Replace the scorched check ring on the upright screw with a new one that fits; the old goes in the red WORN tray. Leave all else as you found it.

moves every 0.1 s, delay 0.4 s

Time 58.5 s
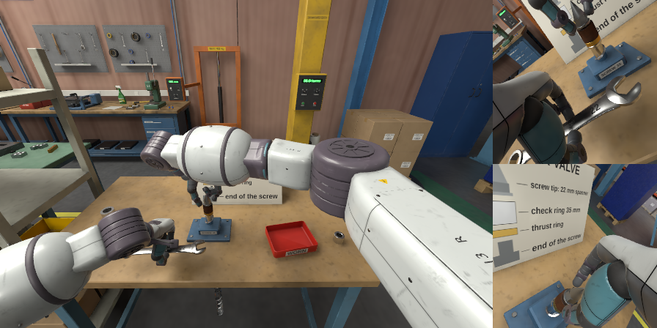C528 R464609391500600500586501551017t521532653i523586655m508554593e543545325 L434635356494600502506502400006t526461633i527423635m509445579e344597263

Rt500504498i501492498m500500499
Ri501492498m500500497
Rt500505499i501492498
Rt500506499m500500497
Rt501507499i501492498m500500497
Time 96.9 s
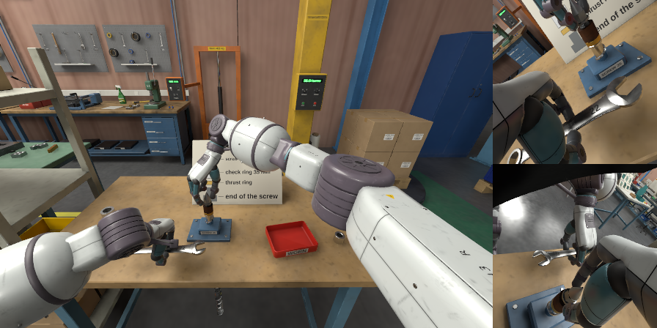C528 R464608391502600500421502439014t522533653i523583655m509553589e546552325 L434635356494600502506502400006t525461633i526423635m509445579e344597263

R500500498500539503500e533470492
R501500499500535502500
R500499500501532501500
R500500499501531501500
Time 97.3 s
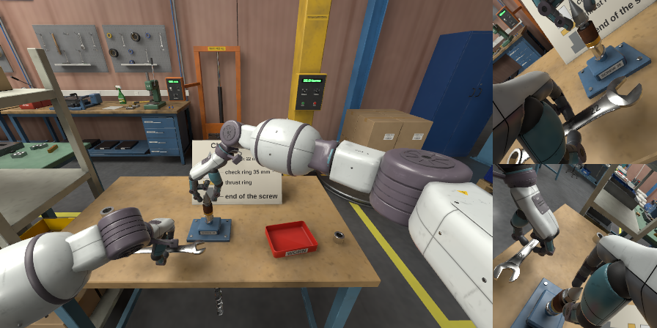C528 R464607391502600500400502503015t522533653i523583655m509554592e573549323 L434635356494600502506502400006t525461633i526423635m509445579e344597263

R500499499500531501500
R501499499500531500500e498482498
R500500499500530500500e498503501
R500501500501532500500e497521504
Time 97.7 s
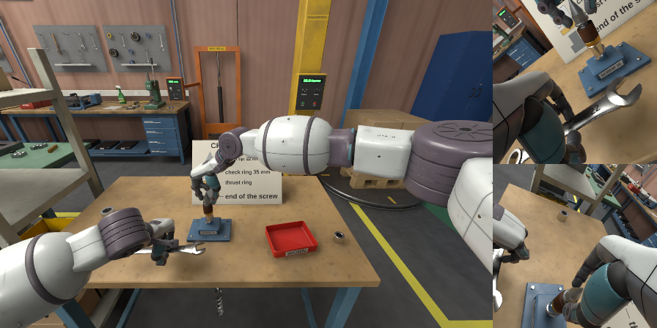C528 R464608391501600499413501550015t522533653i523583655m509554593e582535320 L434635356494600502506502400006t525461633i526423635m509445579e344597263

R500500501501539500500e493536506
R500500500500546499500e481532508
R500500499500552499500
R498499500500554498500i500499500
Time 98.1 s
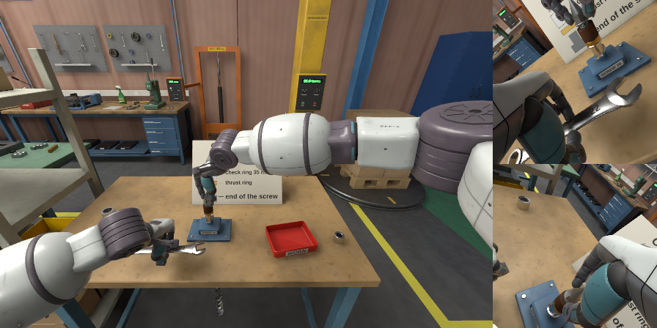C528 R465608391499600499442501581015t522533653i523583655m509554593e582528320 L434635356494600502506502400006t525461633i526423635m509445579e344598264

R498500499501545498500e454498508
R499500499501531497500t500505500i501494499m500500499
R501499500500517498500t499499500i500499500m500501500
Rt500502500i500499500
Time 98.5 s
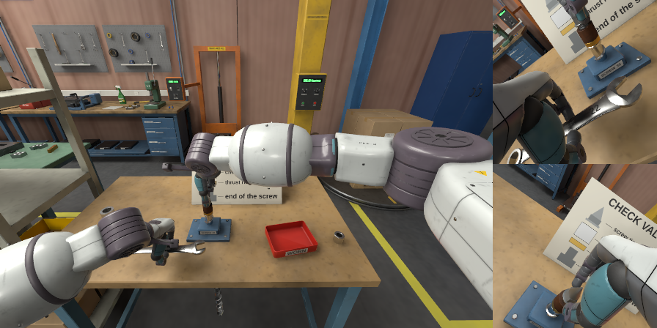C528 R465607391498600499504501600015t522533653i523583655m509554593e575539322 L434635356494600502506502400006t525461633i526423635m509445579e344597263

Rt500506498i501493498m500500499
Rt501516496i502484495m500499496
Rt502523493i504477492
Rt503529490i505472489m500500496
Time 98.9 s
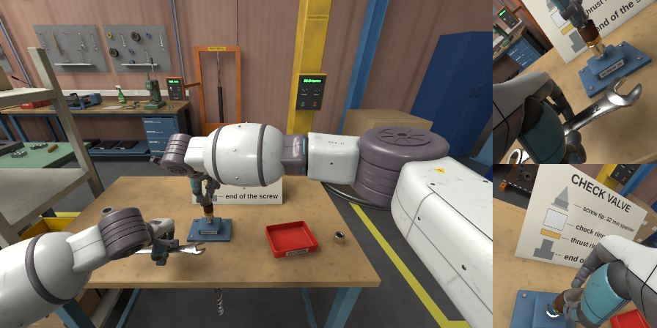C528 R465607391499600500542501591012t522534653i523581655m509554592e562539324 L434635356494600502506502400006t525461633i526423635m509445579e344597263

R500499500501494499500m500500496
R500499500501485500500t505528490i504472489m500500496
R500499500500469500500m500500496e529498496
R501499500500454501500t507528490m500500496
